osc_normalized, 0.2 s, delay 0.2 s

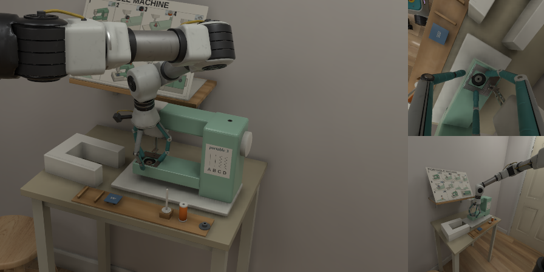R 505 -390 893, 14 -6 -99, 90 -40 16, 57, tips 0 -36 199, 28 17 198, -32 18 198. Base. Camera -945 -427 1757, 88 -8 -47, -6 -100 6

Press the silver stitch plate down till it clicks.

[-0.020, 0.010, 0.067, 0.002, 0.004, -0.002, 0.23, 0.000, 0.000, 0.000, 0.008, 0.001, -0.003, 0.000, 0.000, 0.000, -0.003, -0.001, 0.000]
